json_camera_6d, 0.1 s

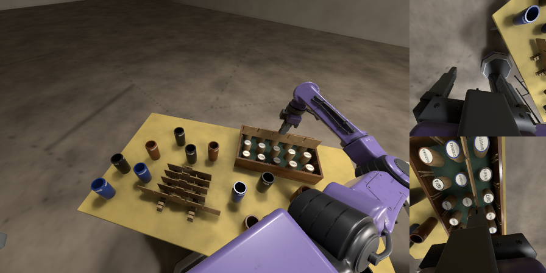R 372 -25 742, -3 66 75, 27 -72 64, 2. L -489 243 317, 0 66 75, 87 -36 32, 94. Base. Head -29 49. Camera 701, 0 -66 -75
{"right": {"position": [0.372, -0.025, 0.742], "rotation": [-0.963, -0.218, 0.157, 0.268, -0.722, 0.637], "gripper": 0.002}, "left": {"position": [-0.489, 0.243, 0.317], "rotation": [-0.485, -0.655, 0.580, 0.875, -0.364, 0.319], "gripper": 0.094}, "base": [0.000, 0.000, 0.000], "head": [-0.506, 0.850]}

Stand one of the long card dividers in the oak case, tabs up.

{"right": {"position": [0.374, -0.018, 0.748], "rotation": [-0.963, -0.221, 0.155, 0.268, -0.722, 0.638], "gripper": 0.000}, "left": {"position": [-0.489, 0.243, 0.317], "rotation": [-0.485, -0.655, 0.580, 0.875, -0.365, 0.319], "gripper": 0.094}, "base": [0.000, 0.000, 0.000], "head": [-0.505, 0.850]}
